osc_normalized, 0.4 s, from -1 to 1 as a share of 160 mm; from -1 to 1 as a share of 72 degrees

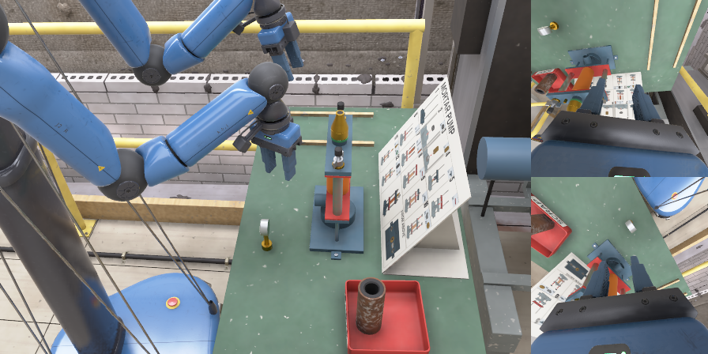R 487 -32 259, 4 2 -100, -82 57 -2, 40. L 523 226 341, 28 -10 -95, 42 91 3, 50. Base. Camera 521 -893 1048, -6 73 -68, 100 1 -8

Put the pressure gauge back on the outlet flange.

[-0.221, -0.014, -0.617, -0.016, 0.019, 0.276, 0.16, -0.031, 0.025, -0.002, -0.005, -0.008, 0.008, -0.06, 0.002, 0.000, 0.000]
